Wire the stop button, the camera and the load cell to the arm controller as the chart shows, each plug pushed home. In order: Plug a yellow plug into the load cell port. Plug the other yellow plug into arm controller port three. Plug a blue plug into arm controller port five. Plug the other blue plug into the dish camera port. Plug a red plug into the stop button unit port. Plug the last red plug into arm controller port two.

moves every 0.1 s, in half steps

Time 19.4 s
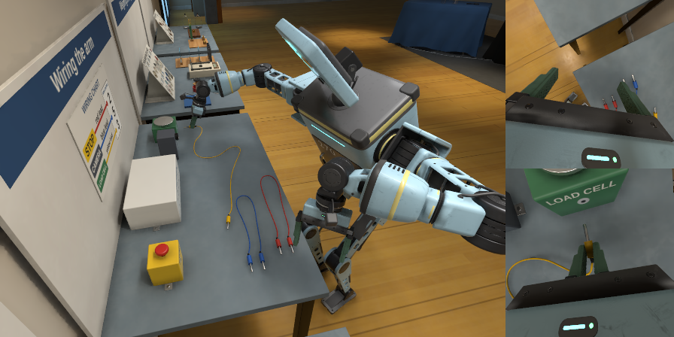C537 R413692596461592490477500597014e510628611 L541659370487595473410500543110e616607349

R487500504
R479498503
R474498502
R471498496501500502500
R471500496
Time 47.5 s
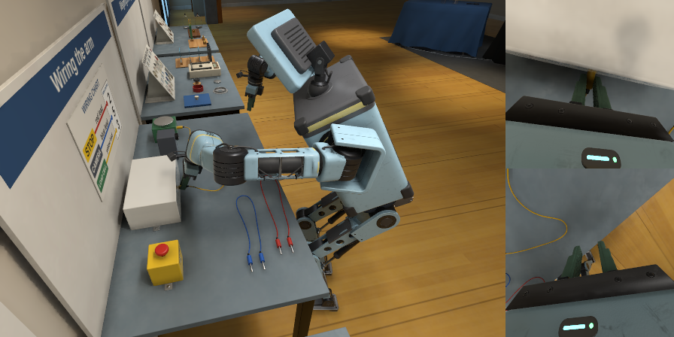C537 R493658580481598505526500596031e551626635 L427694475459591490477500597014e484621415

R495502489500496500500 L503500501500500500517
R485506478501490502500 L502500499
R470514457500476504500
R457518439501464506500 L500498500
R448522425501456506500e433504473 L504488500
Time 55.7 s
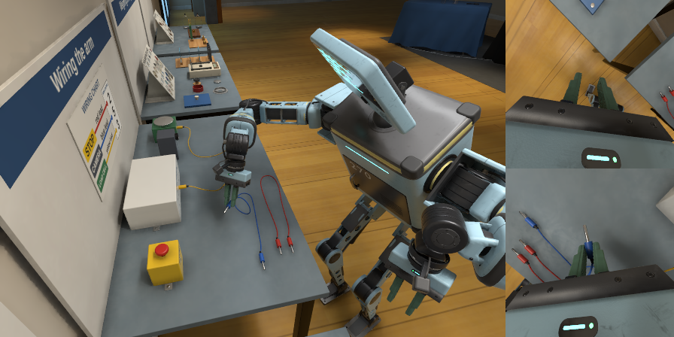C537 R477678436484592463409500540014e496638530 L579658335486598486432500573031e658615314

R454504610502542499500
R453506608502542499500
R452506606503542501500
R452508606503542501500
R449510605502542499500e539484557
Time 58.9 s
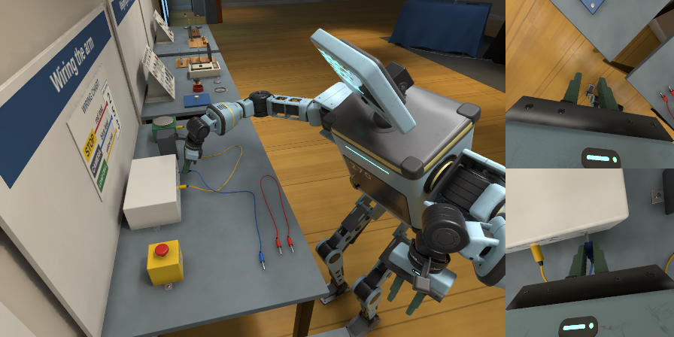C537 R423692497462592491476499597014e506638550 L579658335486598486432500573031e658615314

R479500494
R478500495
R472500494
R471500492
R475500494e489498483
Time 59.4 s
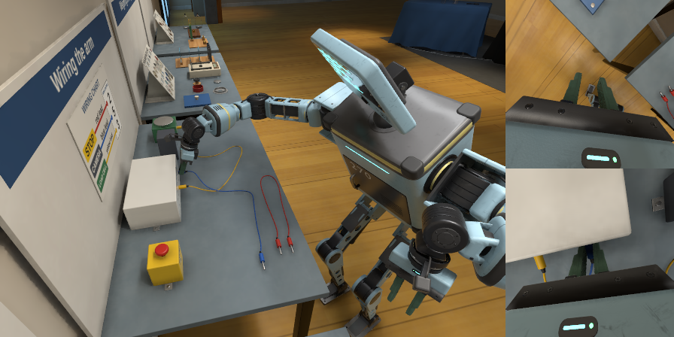C537 R420692496463593492476499597014e504639546 L579658335486598486432500573031e658615314

R477500494e495494489
R479500494
R485500496
R493500499
R497500499
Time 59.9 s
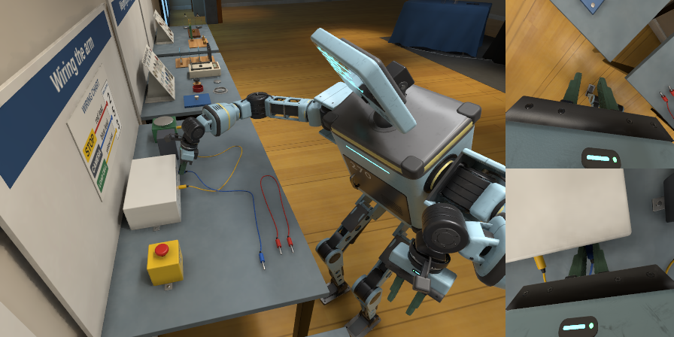C537 R420692496463592492476499597014e503638546 L579658335486598486432500573031e658615314

R502500499
hold
hold
hold
R499498498498500501517
hold
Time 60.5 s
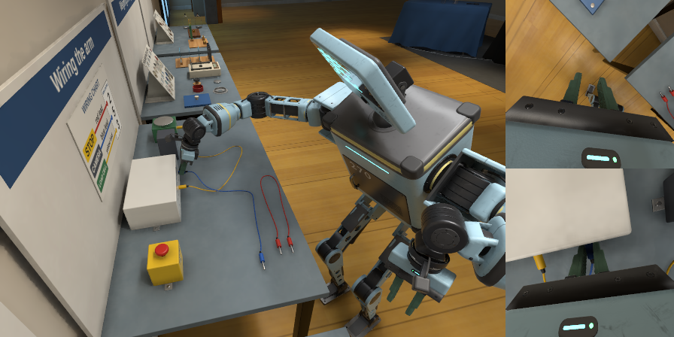C537 R420692496462592491476499597014e504638547 L579658335486598486432500573031e658615314

hold
hold
R504490500
R514474497500498500500
R533452481500490500500
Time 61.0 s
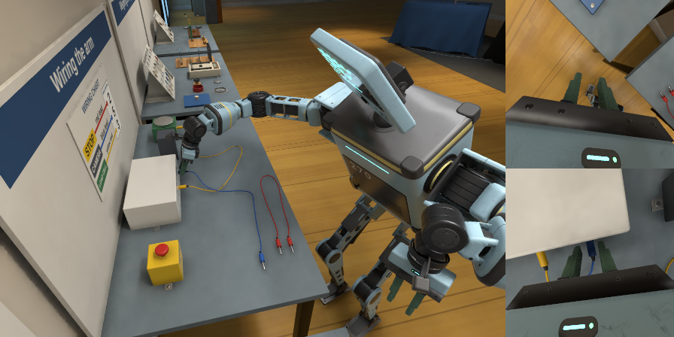C537 R421689495461592491476500597031e505637548 L579658335486598486432500573031e658615314

R555440462500482500500
R568444440500472500500
R574456424500464500500
R576470414499460498500
R578478408499458498500e494494492
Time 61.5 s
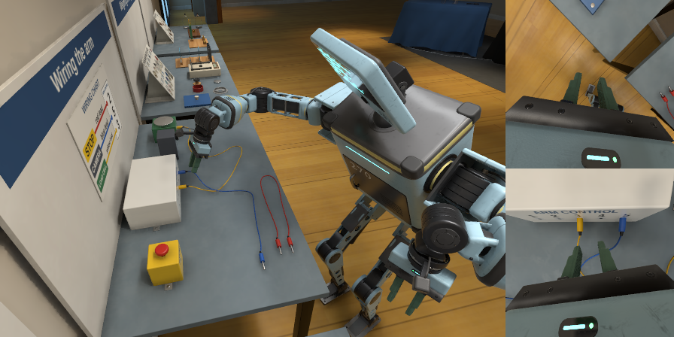C537 R439676479465591481451500587031e507634551 L579658335486598486432500573031e658615314

R578486404500458500500e486494480
R578490404499458498500
R576496405499458498500
R573498404497458499500
R575502403497458499500
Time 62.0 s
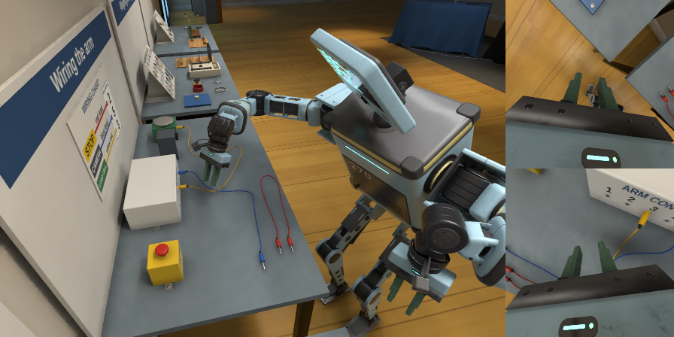C537 R458673457473591470424500565031e502635544 L579658335486598486432500573031e658615314

R575502403500458500500e474506446
R573504404500460500500e474504442
R572504402497460499500e475508435
R573508404499458498500e476512429
R574508406499458498500e479512421
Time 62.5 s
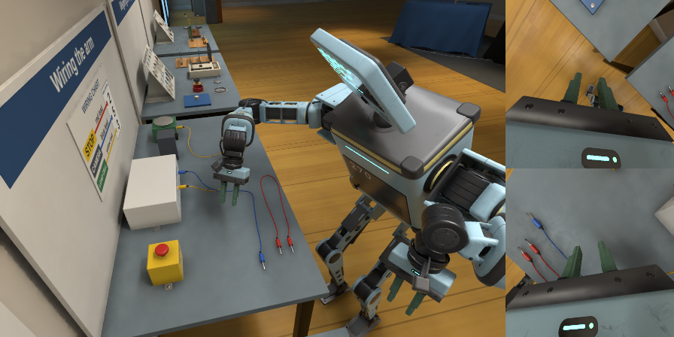C537 R480675428488591461404500528031e495637527 L579658335486598486432500573031e658615314

R574510406497458499500e483512419
R574514406497458499500
R573518408500460500500
R569522413500462500500
R560530426499466498500
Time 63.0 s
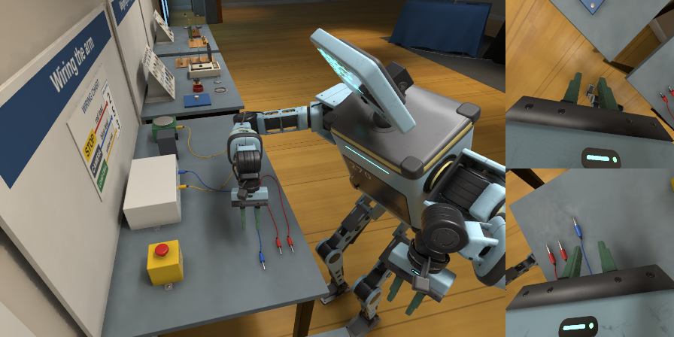C537 R500679404504591459400500491031e492641503 L579658335486598486432500573031e658615314

R546534444497474499500e505516446
R526530467498484501500
R511522486500492500500
hold
R502504499
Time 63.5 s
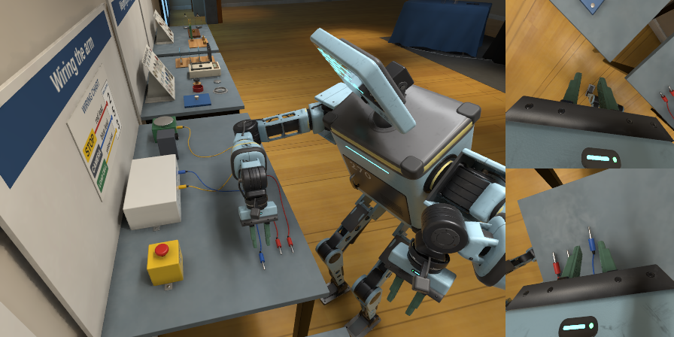C537 R506685395510591460403501477031e493644495 L579658335486598486432500573031e658615314

R500500500
hold
R500502500
R499512498
R501526497498502501500
R501538497
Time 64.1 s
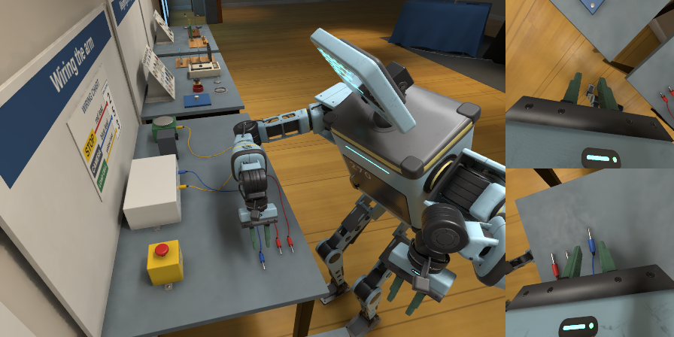C537 R507688395510591459403500478031e493646495 L579658335486598486432500573031e658615314

R501546497501502502500
R500548496501502502500
R501544497
R500532500
R498520501
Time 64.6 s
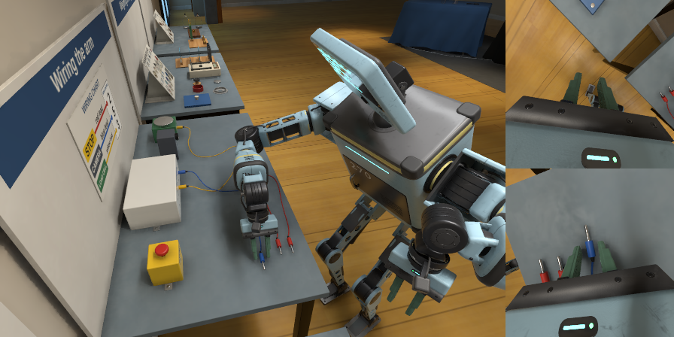C537 R507699394509591459402500479031e495651495 L579658335486598486432500573031e658615314

R498510501
R500502500
hold
hold
R500500500500500500469
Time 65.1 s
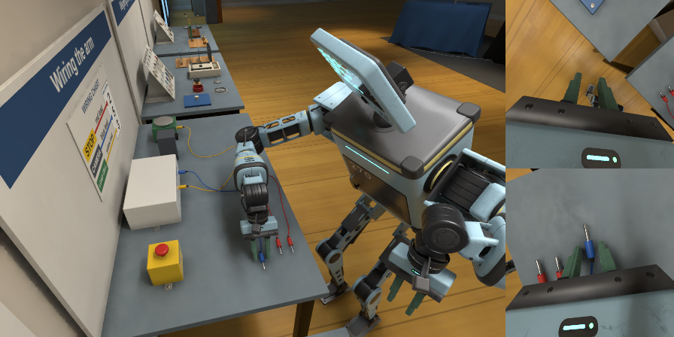C537 R507700394509591459402500479029e495652495 L579658335486598486432500573031e658615314

hold
hold
hold
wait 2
R498486501500502500500
R496470506500504500500
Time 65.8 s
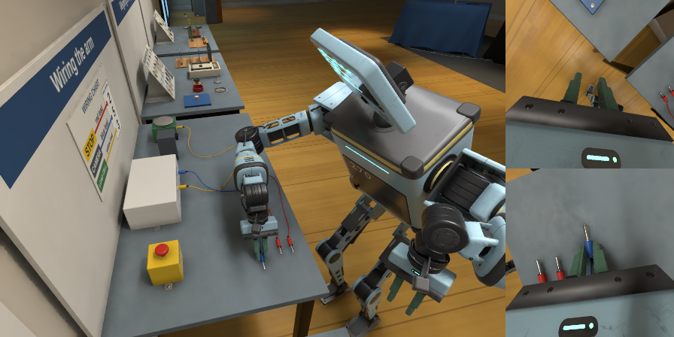C537 R507699394508591459402500479013e495652495 L579658335486598486432500573031e658615314

R488446526500508500500e489468528
R477430549500514500500e486458549
R465430575500522500500
R457444594502528499500
R454460605502532499500
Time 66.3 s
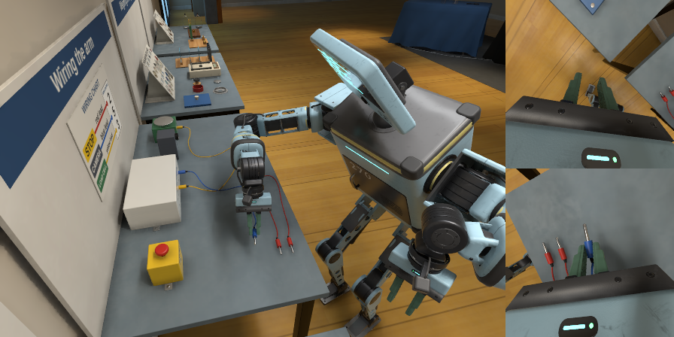C537 R501685407503591458400499492013e493643510 L579658335486598486432500573031e658615314

R452472611502532499500
R450480611502532499500e523476611
R450486611502532499500
R451492613502532499500
R451494613500532500500
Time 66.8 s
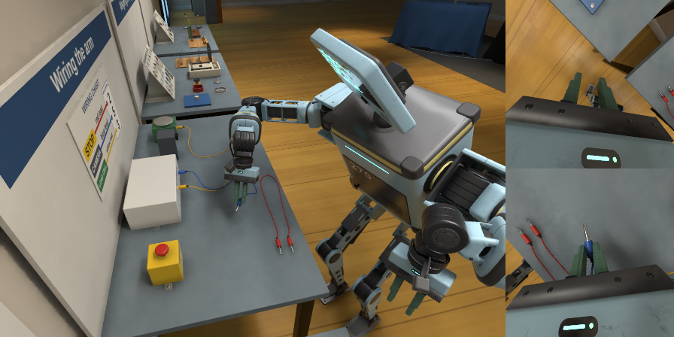C537 R486679439490591460403500525013e500638539 L579658335486598486432500573031e658615314

R451496613500532500500
R451498613502532499500
R450502616502532499500
R449504614503532501500
R449504614503532501500
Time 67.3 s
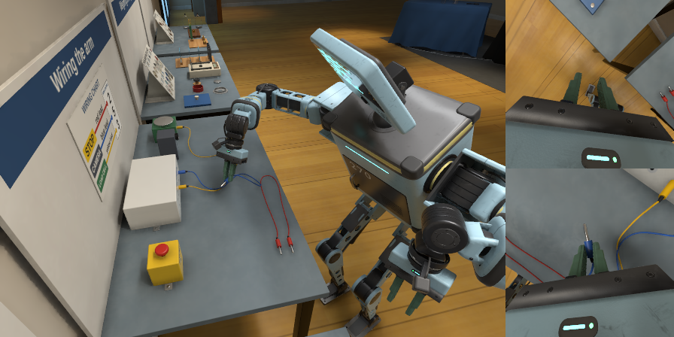C537 R472679470479591465415500552013e515632561 L579658335486598486432500573031e658615314

R451504613500532500500
R451506613500532500500
R448506612500532500500
R446506613502532499500
R446508611502532499500
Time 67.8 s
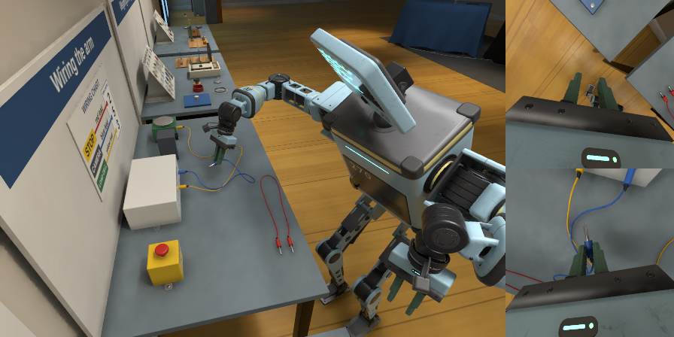C537 R458680500470592473434501575013e528627572 L579658335486598486432500573031e658615314

R445510610501532502500
R442510609501532502500
R439512608502532499500
R436516605502532499500
R432522598500530500500
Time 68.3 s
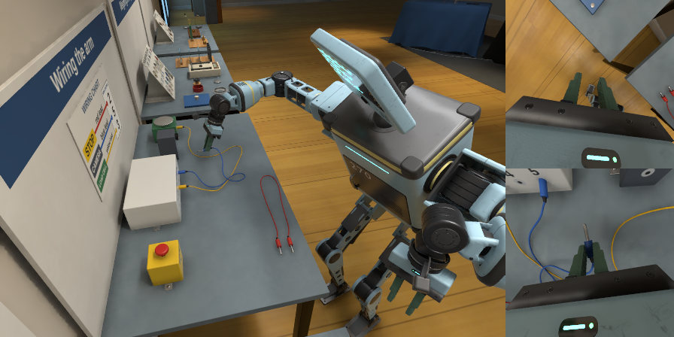C537 R441684530464592483459501591013e531625574 L579658335486598486432500573031e658615314

R428526589501528502500
R430528566501524502500
R436530542503516501500
R456524519503510501500
R473514504
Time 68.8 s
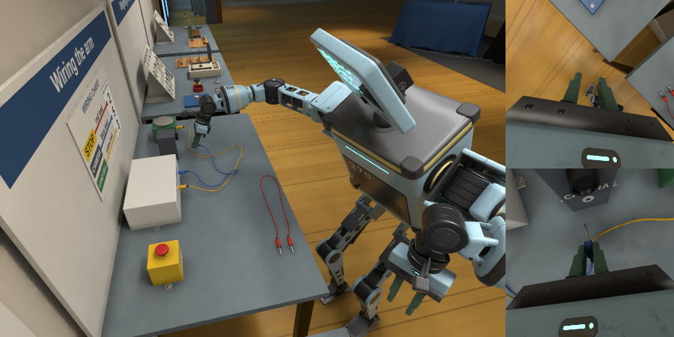C537 R425691545462592491477500597013e522631567 L579658335486598486432500573031e658615314

R487506497
hold
hold
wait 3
R500498500
Re496492502
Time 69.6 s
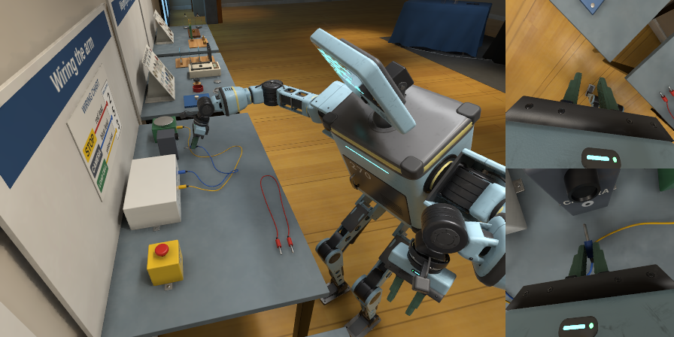C537 R423692545462592491477500597013e520632566 L579658335486598486432500573031e658615314

hold
hold
R500502500499500498500
hold
R496498502
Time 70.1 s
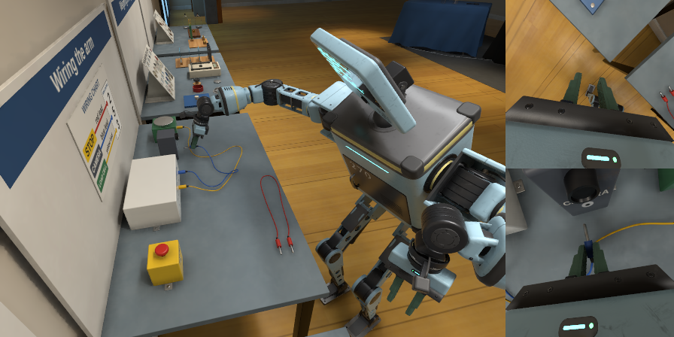C537 R423691545462592491477500597013e520631566 L579658335486598486432500573031e658615314

R494500505
R487500509
R480502510
R477500507
R478500500
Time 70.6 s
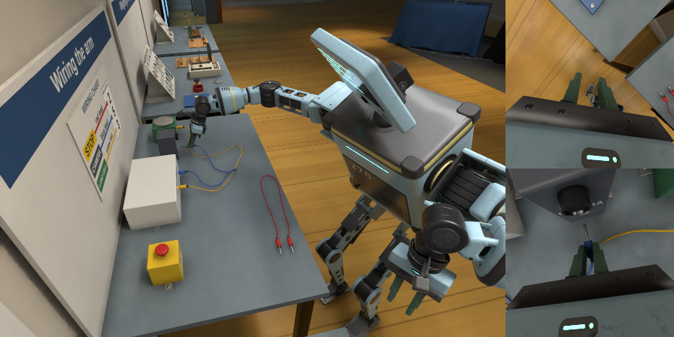C537 R419692547462592491477500597013e517633563 L579658335486598486432500573031e658615314

R480500496
R480500496
R480500496
R482500495
R482500495
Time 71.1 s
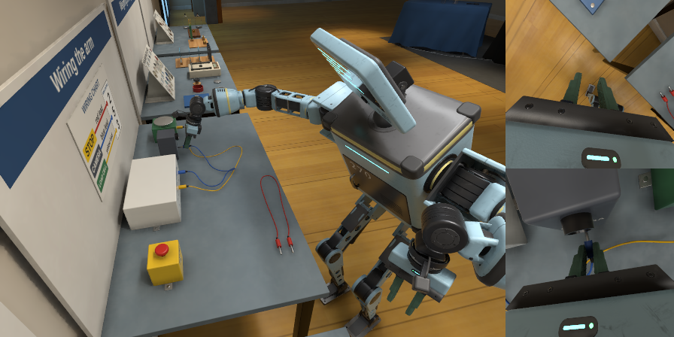C537 R414692546462592491477500597013e512634558 L579658335486598486432500573031e658615314

R481500494
R481500494
R479500493499500503500
R474500493
R476498492
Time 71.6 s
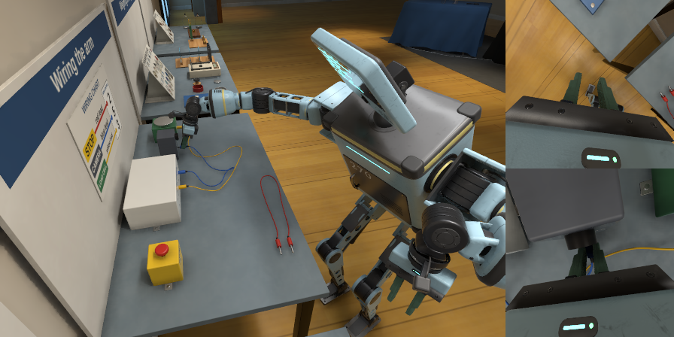C537 R411692546463593492477500597014e508636553 L579658335486598486432500573031e658615314

R471498490
R464498491
R466498490
hold
R486498494
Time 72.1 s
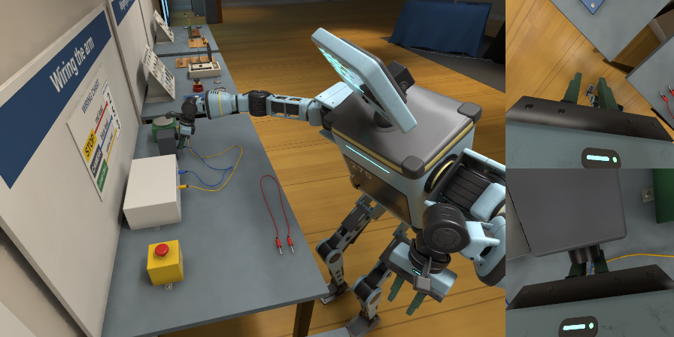C537 R408692545464593491477500597014e505636548 L579658335486598486432500573031e658615314

R493498495
R498496496
R505496497
R508496498
hold
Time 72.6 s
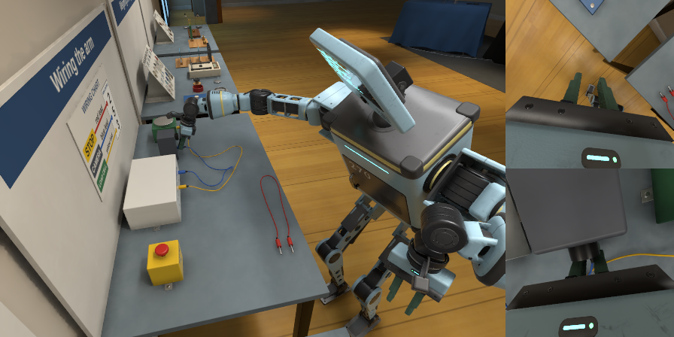C537 R408692545461592491477500597014e507636552 L579658335486598486432500573031e658615314

hold
R503496496499498498517
R498496496
R498496496
hold
